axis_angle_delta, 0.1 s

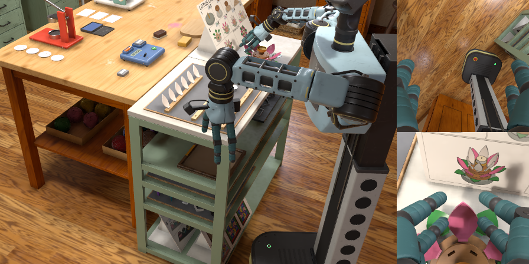R 261 -743 944, 64 -18 -75, -26 -96 1, 37, tips 19 -27 131, 19 27 131, -19 27 131, -19 -27 131. L 430 348 1190, 0 0 -100, 24 -97 0, 112, tips 19 66 131, 19 -66 131, -19 -66 131, -19 66 131. Base. Camera 491 1308 1918, -1 -81 -59, -100 -1 3

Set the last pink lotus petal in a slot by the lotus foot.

right position: -0.1 0.0 -0.7; rotation: 0.50 0.75 0.42 0.1; gripper: 3.7; thumb: 0.0 0.0 0.0; index: 0.0 0.0 0.0; middle: 0.0 -0.6 -0.1; ring: 0.0 0.7 -0.1
left position: 0.0 0.0 0.0
base: 0.0 0.0 0.0
